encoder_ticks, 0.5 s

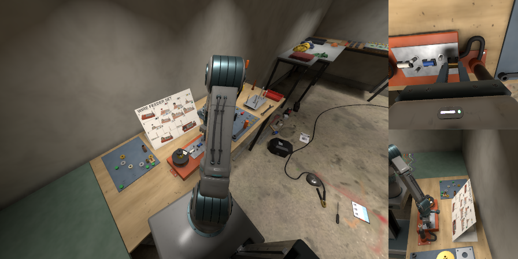R joints 40 33 4 117 -4 30 -44, 417 -266 95, 0 0 -100, 19 -98 0, 23. Torso joints 594. Base. Camera -9 108 765, 57 -36 -73, -54 -84 0
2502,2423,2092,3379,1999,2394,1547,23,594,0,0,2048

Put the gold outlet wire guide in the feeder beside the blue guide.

2504,2441,2093,3380,1999,2375,1545,10,594,0,0,2048
